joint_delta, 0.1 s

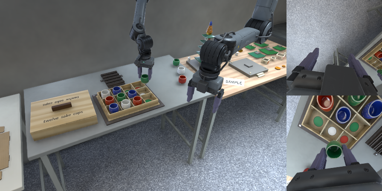R joints -15 35 -33 98 -38 -59 -124, 213 -231 118, 0 0 -100, 35 -94 0, 50. L joints -3 1 -8 101 7 -98 2, 415 207 268, 0 0 -100, 0 -100 0, 94. Torso joints 753. Base. Camera 1028 411 770, -62 -50 -61, -62 78 0

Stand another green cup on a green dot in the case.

R529499556458431527498490 L500500500499500500500500 B500500500
